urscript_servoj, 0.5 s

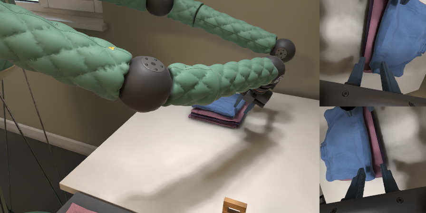R joints 67 2 -80 50 95 -74 -21, 887 209 85, -25 41 -87, 83 -37 -41, 32. L joints 73 26 -89 47 86 -99 -91, 938 321 83, -41 11 -91, -83 37 41, 31. Torso joints 780. Base. Camera 664 -806 622, -7 88 -47, 100 8 0
servoj([1.1709, 0.0302, -1.4035, 0.8719, 1.6618, -1.2956, -0.3595]) # right
rq_move(181) # right
servoj([1.2744, 0.4515, -1.5617, 0.8256, 1.5039, -1.7204, -1.5915]) # left
rq_move(182) # left
set_torso([0.780])
set_base([0.000, 0.000, 0.0000])

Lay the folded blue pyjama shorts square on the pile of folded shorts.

servoj([1.2504, 0.1064, -1.4582, 1.0882, 1.5496, -1.2595, -0.1961]) # right
rq_move(149) # right
servoj([1.3063, 0.5846, -1.4969, 1.0705, 1.4864, -1.6396, -1.4893]) # left
rq_move(150) # left
set_base([0.000, 0.000, -0.0001])
